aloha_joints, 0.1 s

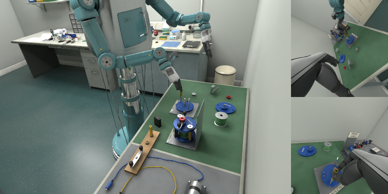R joints 16 3 -46 88 -24 -76 97, 458 -39 111, 23 28 -93, 76 -65 0, 2, tips 16 33 124, 16 55 125, 7 45 63. L joints 12 45 -13 105 62 -63 -54, 457 301 210, 31 14 -94, -43 91 0, 96, tips 15 12 123, 21 -106 124, 4 -106 125. Torso joints 491. Base. Camera 944 -827 656, -58 61 -53, 76 65 -9
[0.216, 0.777, -0.228, 1.824, 1.082, -1.102, -0.940, 1.00, 0.015, 0.012, 0.123, 0.021, -0.106, 0.124, 0.004, -0.106, 0.125, 0.286, 0.048, -0.806, 1.533, -0.422, -1.326, 1.688, 0.02, 0.016, 0.033, 0.124, 0.016, 0.055, 0.125, 0.007, 0.045, 0.063, 0.491, 0.000, 0.000, 0.000]

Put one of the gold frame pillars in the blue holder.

[0.217, 0.777, -0.228, 1.823, 1.082, -1.102, -0.941, 1.00, 0.015, 0.012, 0.123, 0.021, -0.106, 0.124, 0.004, -0.106, 0.125, 0.284, 0.045, -0.807, 1.512, -0.429, -1.307, 1.699, 0.00, 0.017, 0.045, 0.120, 0.018, 0.044, 0.122, 0.006, 0.045, 0.063, 0.491, 0.000, 0.000, 0.000]
